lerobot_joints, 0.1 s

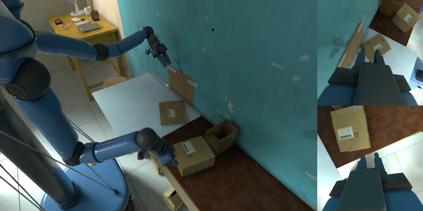R joints 35 -6 120 9 -89 -18, 425 -413 184, 42 -11 -90, -25 -97 0, 26. L joints 2 52 48 39 -89 -72, 749 104 313, 19 -62 -76, -96 -29 0, 29. Torso joints 546. Camera 170 -789 925, 36 65 -67, 84 -53 -7
{"right_j1.pos": 34.6, "right_j2.pos": -6.1, "right_j3.pos": 119.7, "right_j4.pos": 8.7, "right_j5.pos": -89.1, "right_j6.pos": -18.4, "right_grip.pos": 28, "left_j1.pos": 2.4, "left_j2.pos": 52.1, "left_j3.pos": 48.5, "left_j4.pos": 38.7, "left_j5.pos": -89.0, "left_j6.pos": -72.2, "left_grip.pos": 31, "t1.pos": 545.6}

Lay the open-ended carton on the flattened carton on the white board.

{"right_j1.pos": 34.6, "right_j2.pos": -5.8, "right_j3.pos": 120.4, "right_j4.pos": 8.7, "right_j5.pos": -90.0, "right_j6.pos": -18.2, "right_grip.pos": 28, "left_j1.pos": 2.4, "left_j2.pos": 52.2, "left_j3.pos": 49.1, "left_j4.pos": 38.7, "left_j5.pos": -89.6, "left_j6.pos": -71.7, "left_grip.pos": 31, "t1.pos": 521.3}
